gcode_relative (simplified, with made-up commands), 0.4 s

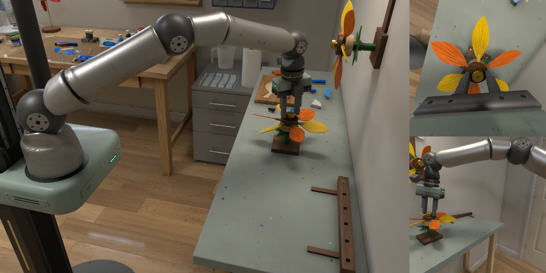R 641 385 134, 7 5 -100, 85 52 9, 36. Camera 638 -639 658, -23 82 -53, 97 26 -1

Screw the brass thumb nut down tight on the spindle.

G91 G1 X0.1 Y0.1 Z0.2 A-3.6 B-0.4 C45.5 S36.3
